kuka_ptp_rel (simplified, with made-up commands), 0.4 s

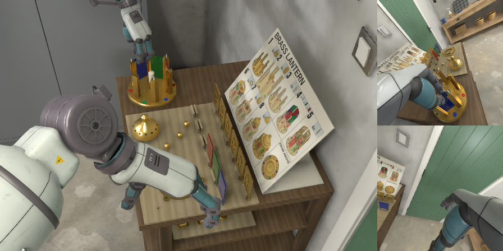R joints 79 97 -54 132 67 -81 64, 491 -488 429, 0 -1 -100, 90 -44 0, 119, tips 21 -14 152, 30 130 154, 6 130 155. L joints 80 65 -88 101 109 -43 -51, 618 275 120, 1 -6 -100, -33 94 -6, 0, tips 22 -50 153, 30 -68 154, 5 -66 155. Torso joints 542. Base. Camera 382 -878 1109, 22 62 -75, 95 -32 2

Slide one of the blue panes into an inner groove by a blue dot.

R: PTP_REL {A1 -0.01, A2 -0.10, A3 0.03, A4 -0.02, A5 -0.03, A6 -0.09, A7 0.02}
L: PTP_REL {A1 -0.75, A2 -0.33, A3 0.03, A4 -0.60, A5 0.07, A6 0.44, A7 -0.67}
